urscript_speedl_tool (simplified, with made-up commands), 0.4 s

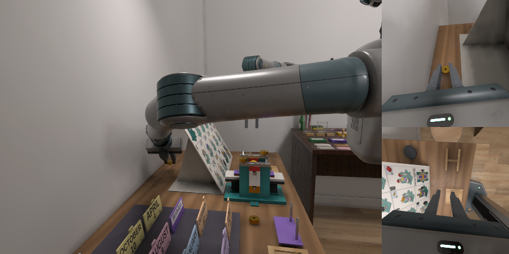R 260 186 1048, 0 100 -1, 95 0 -31, 32. L -99 315 989, 5 65 76, 100 0 -7, 23. Camera 363, -1 17 98, 100 3 0

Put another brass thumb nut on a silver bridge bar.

right: speedl(in_tool([0.000, 0.000, 0.000, 0.00, 0.00, 0.00]), a=5)
right: rq_move(190)
left: speedl(in_tool([-0.066, 0.024, -0.193, -0.21, 0.00, 0.18]), a=5)
left: rq_move(255)
